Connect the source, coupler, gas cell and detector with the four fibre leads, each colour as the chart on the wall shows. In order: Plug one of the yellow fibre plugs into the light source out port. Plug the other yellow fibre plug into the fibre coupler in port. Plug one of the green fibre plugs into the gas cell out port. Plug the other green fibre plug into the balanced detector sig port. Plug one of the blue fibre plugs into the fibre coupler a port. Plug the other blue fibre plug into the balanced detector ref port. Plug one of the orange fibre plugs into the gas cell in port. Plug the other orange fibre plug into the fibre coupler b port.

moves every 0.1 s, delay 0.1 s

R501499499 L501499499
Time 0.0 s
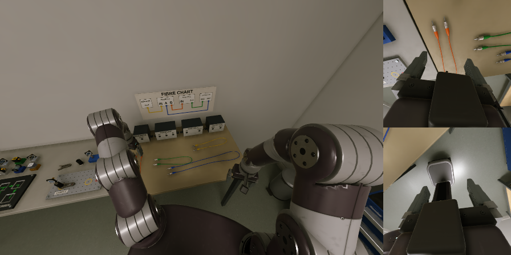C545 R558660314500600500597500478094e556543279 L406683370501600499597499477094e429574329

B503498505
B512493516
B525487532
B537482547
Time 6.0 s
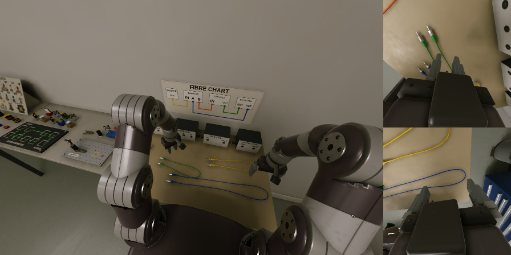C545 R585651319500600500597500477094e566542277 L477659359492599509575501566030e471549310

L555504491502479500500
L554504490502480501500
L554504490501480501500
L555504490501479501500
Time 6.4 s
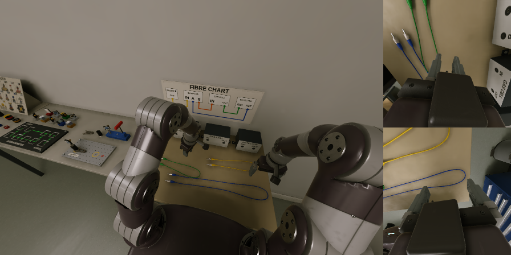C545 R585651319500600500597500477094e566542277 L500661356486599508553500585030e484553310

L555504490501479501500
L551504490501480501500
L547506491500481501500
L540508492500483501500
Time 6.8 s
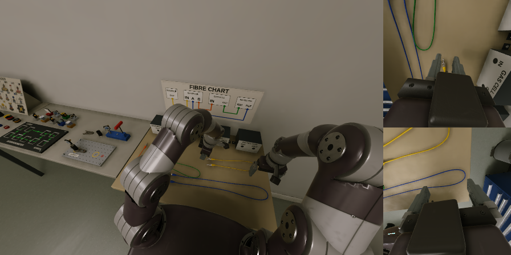C545 R585651319500600500597500477094e566542277 L521663352481598505525500597030e498560311

R499499500 L532510494500486501500
L522509495500489500500
L515507496501492500500
L507504498501496500500
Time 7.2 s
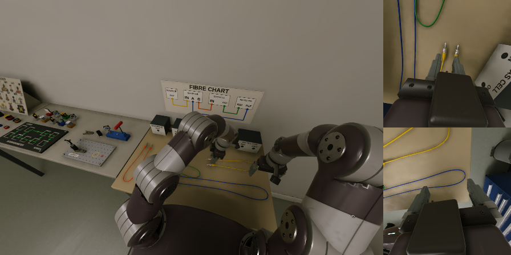C545 R585651319500600500597500477094e566542277 L532667350479598502508500600030e506566312

hold
hold
hold
hold
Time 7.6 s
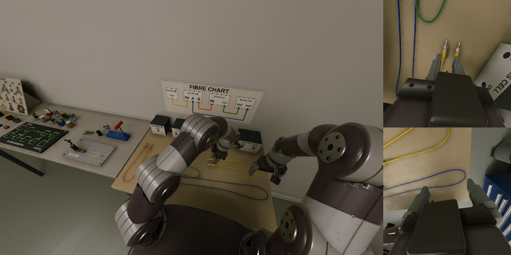C545 R585651319500600500597500477094e566542277 L533668350479598502507500600030e506567312

hold
hold
R498498498 L499498499
L498498499
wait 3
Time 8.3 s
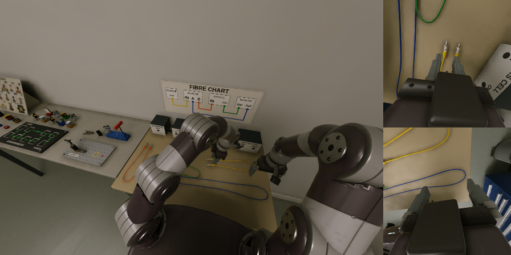C545 R585651318500600500597500477094e566542277 L532667350479598502507500600030e506566312

L498507498500499499500
L496516496
L494522496500499500500
L494523496
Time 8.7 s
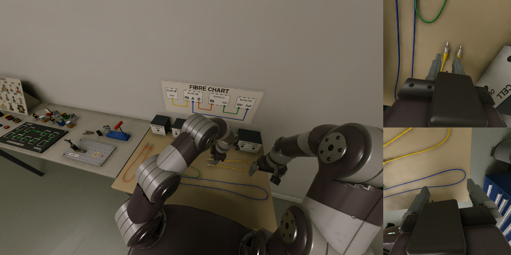C545 R585651318500600500597500477094e566542277 L531673349479598501506500600030e507569313

L496520497
L498516498
L499511499500500499500
L499507500
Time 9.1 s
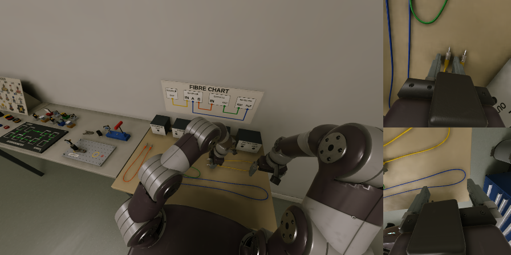C545 R585651318500600500597500477094e566542276 L530681348479598501506500600030e508573315

hold
L499501499
hold
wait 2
L499500499500500500470
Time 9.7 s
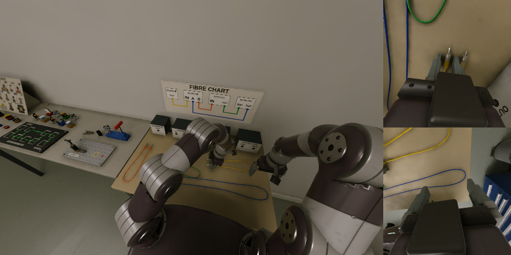C545 R585651318500600500597500477094e566542276 L530682348480598501506500600030e509573315

hold
hold
hold
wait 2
L497493501500506500500
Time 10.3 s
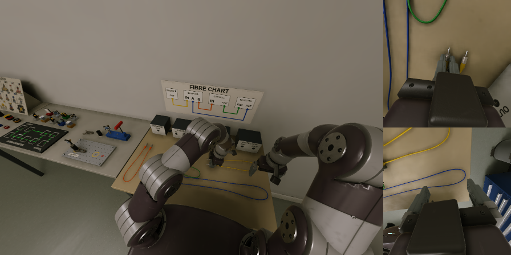C545 R585651319500600500597500477094e566542277 L530682348480598501506500600011e509573316

L495486503500514500500
L492478504501523500500
L488473506501529500500
L480471509500534501500
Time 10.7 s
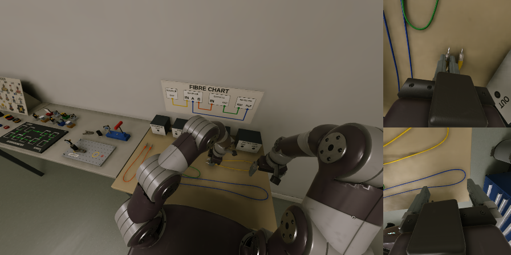C545 R585651318500600500597500477094e566542276 L528675350481598506530500595011e504566312

L472475513500536501500
L462483518500534501500
L454492520500531501500
L450496521501528501500
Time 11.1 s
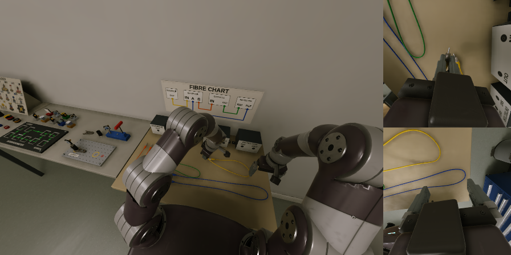C545 R585651319500600500597500477094e566542277 L516667356486598515572500569011e493558312

L450497522501526501500
L450497521501523501500
L450498521501520501500
L450498521501519501500
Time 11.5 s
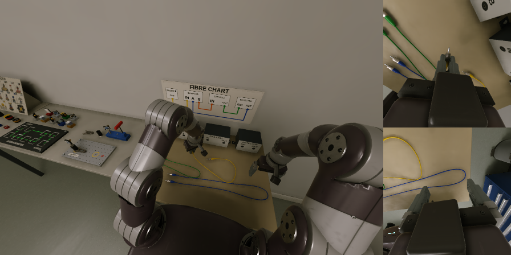C545 R585651318500600500597500477094e566542276 L495666365493598519592499538011e480555315

L450498521500517501500
L450498521500516501500
L450497521501515501500
L450498520501514501500
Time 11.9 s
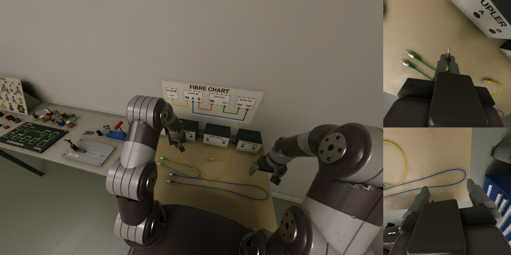C545 R585651318500600500597500477094e566542276 L474665374498598520599499513011e467555319

L450498520501513501500
L450498520500512501500
L450497521500511501500
L451498521500510501500
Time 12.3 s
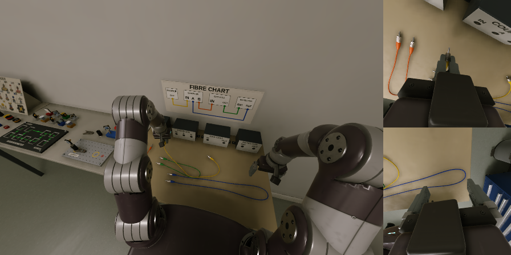C545 R585651318500600500597500477094e566542276 L453664383502598521600499494011e455558324

L453500521501509501500
L464506523501508500500
L477512524500506500500
L490516522500504501500
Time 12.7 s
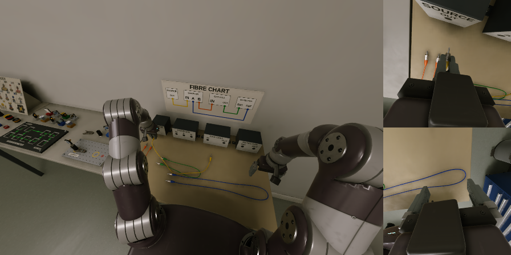C545 R585651318500600500597500477094e567542276 L436666393505598520598499480011e446566330

L499516518501502501500
L503511513501501500500
L503507507
L502503503
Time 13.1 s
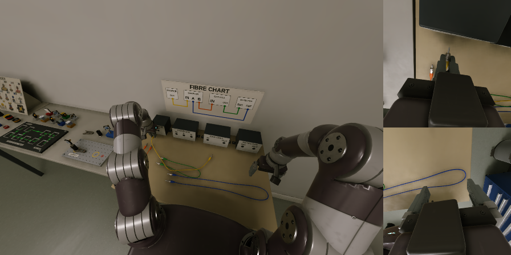C545 R585651318500600500597500477094e566542276 L435672399505598520597499477011e445573335

hold
hold
hold
hold
hold
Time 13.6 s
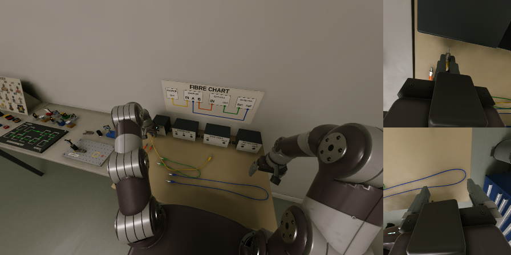C545 R585651318500600500597500477094e566542276 L435673400505598520597499477011e446573335

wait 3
L501499499
L502499498
hold
hold
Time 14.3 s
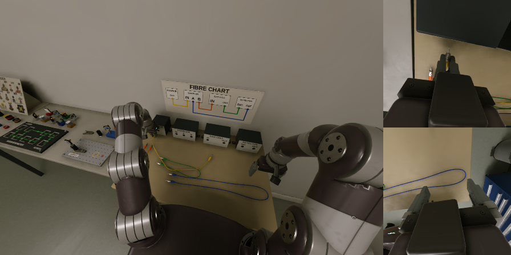C545 R585651318500600500597500477094e566542276 L436673400505598520597499477011e446573335

hold
L502498503500501500500
L505497506
L505497505500501500500
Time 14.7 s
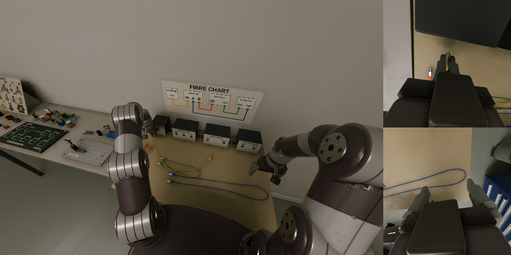C545 R585651318500600500597500477094e566542276 L436673401505598520597499477011e446574336

L503497503
L502498503
L502498504
L502499505
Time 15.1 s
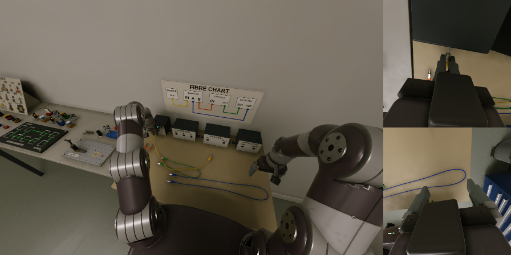C545 R585651318500600500597500477094e566542276 L438672403506598520597499476011e447575337

L502499505
L502499504
L501499504
hold
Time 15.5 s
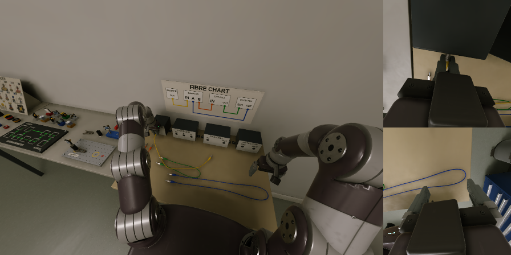C545 R585651318500600500597500477094e567542276 L438672405505598520597499476011e447576338

hold
L501498500
hold
L501498501
L502499506
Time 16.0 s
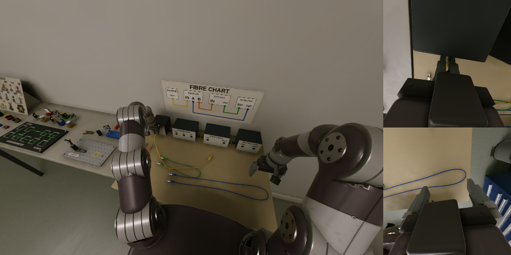C545 R585651318500600500597500477094e567542276 L438672406506598520597499476011e447577338

L504499512502500500500
L504499514
L504499514
hold
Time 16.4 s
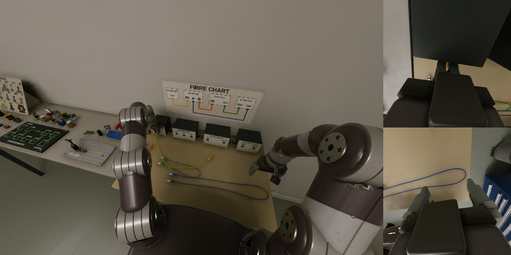C545 R585650319500600500597500477094e567542278 L439672410505598518597499476011e448580342

hold
hold
L502499505502500500500
R501501503 L500499499
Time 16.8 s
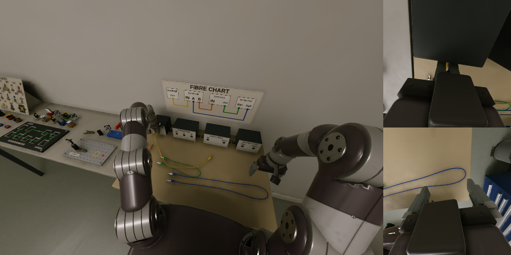C545 R585650319500600500597500477094e567542278 L439672409505598519597500476011e448580341

L500499498501500500500
hold
hold
hold
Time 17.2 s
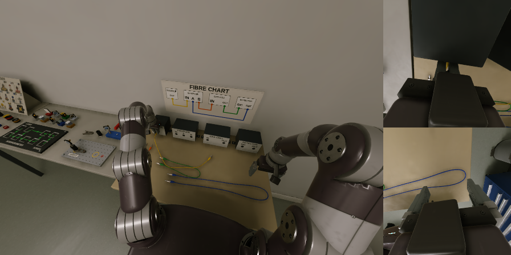C545 R585651319500600500597500477094e566542277 L438672408505598519597500476011e448578339

L501498499500500500519
hold
hold
hold
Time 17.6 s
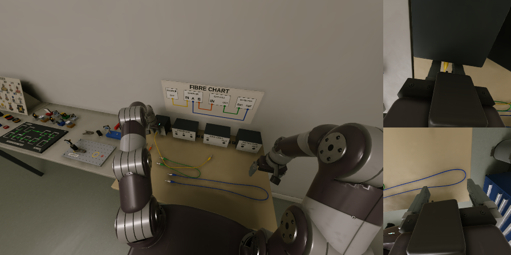C545 R585651318500600500597500477094e566542276 L439672408505598519597500476030e448578339

L500494497
L500484494
L506476489501501500500
L518474483500503500500
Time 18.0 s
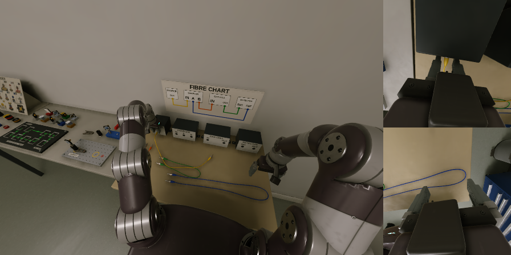C545 R585651318500600500597500477094e567542276 L439667405505598520597500476030e448573336

L531479479500505500500
L541489477500506500500
L547498476500507500500
L548501477499507500500
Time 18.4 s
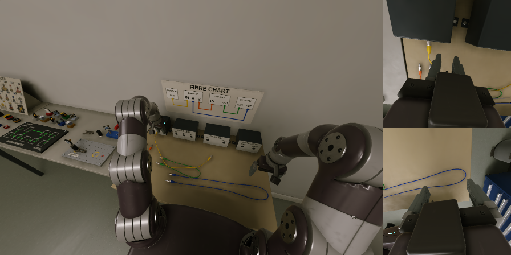C545 R585651318500600500597500477094e566542276 L455662397506598520595501468030e456564330

L548501477499507499500
L548501476500507499500
Re500501500 L548500477500508499500e523489492
L548500477500508500500
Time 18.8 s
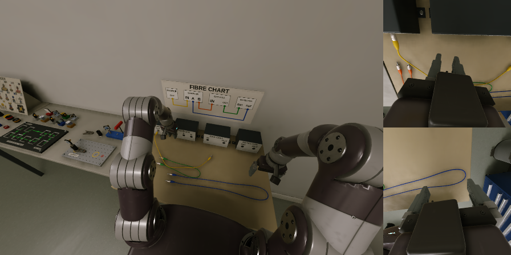C545 R585651318500600500597500477094e566542276 L475662387508598519591500458030e466559325

L548501477500507500500
L548501477499507499500
L548501477499507499500
L548501477500507499500
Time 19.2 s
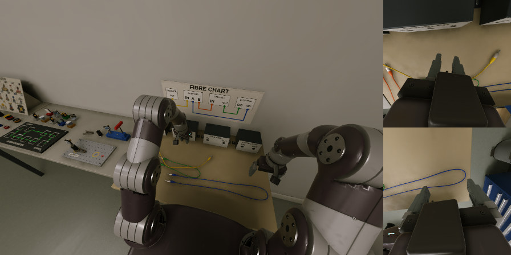C545 R585651318500600500597500477094e566542276 L495663378510598518586501449030e476556321

L548501476500507499500
L548500477500507499500
L547501478500508499500
L544503479500507499500
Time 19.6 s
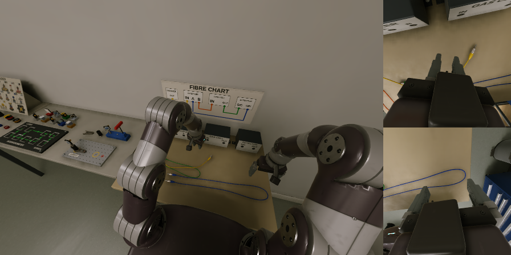C545 R585651319500600500597500477094e566542276 L515663369512598517580501441030e486556317

L538505481500506499500
L532508484500505499500
L525509488500504499500
L517508491499503500500
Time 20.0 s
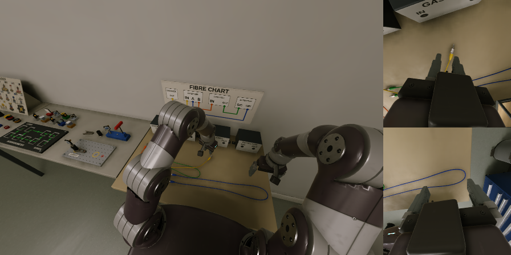C545 R585651319500600500597500477094e566542276 L529667363513598516576501435030e493559315

L509505495
L504502497500501499500
hold
hold
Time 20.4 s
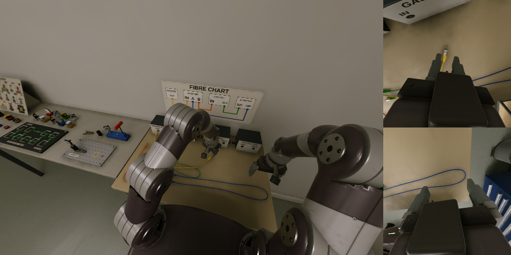C545 R585651318500600500597500477094e566542276 L531668361514598516575500434030e495560315

hold
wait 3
L498500500
hold
hold
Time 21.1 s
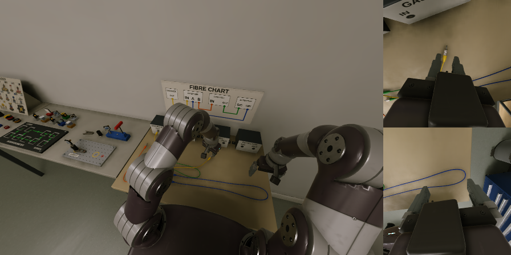C545 R585651319500600500597500477094e566542276 L531668362514598516575500434030e495560315

hold
L498507498
L496515498500501500500
L495521499
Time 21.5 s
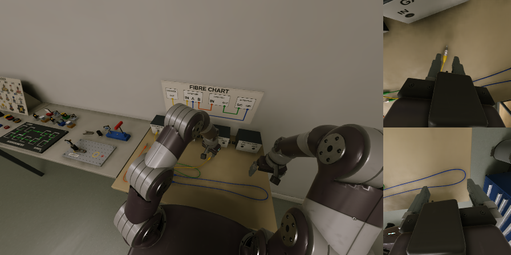C545 R585651319500600500597500477094e566542276 L530672361514598515575500433030e496562317

L495521500
L496520499
L498515499
L499510499
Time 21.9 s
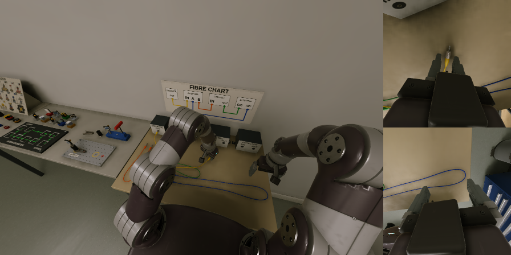C545 R585651318500600500597500477094e566542276 L529680361514598515574500433030e497567320

L500506499
L499503499
L499501499
hold
hold
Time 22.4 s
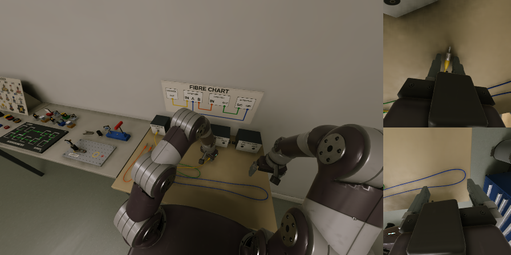C545 R585651319500600500597500477094e566542276 L529682361514598515574500433030e498568321

hold
L499500499500500501470
hold
hold
hold
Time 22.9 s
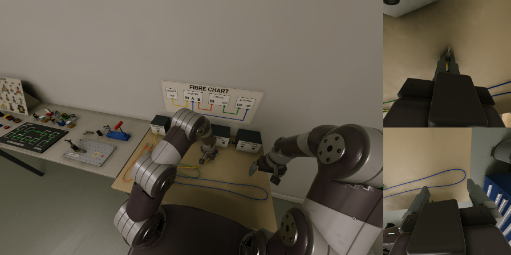C545 R585651319500600500597500477094e566543277 L529682361513598515574500433011e498568321

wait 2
L496490501500499500500
L492480503500497500500
L487470505500494500500
L480467508500492500500
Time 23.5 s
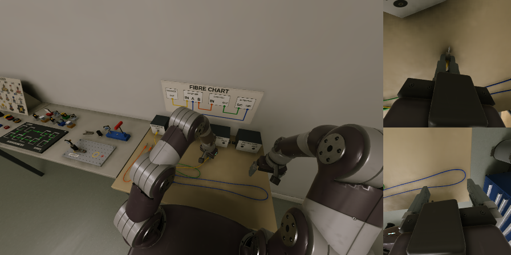C545 R585651318500600500597500477094e566542276 L527677362513598516576500435011e495563318

L469472511500491500500
L458480515500490500500
L452489516500490500500
L450494517500490500500
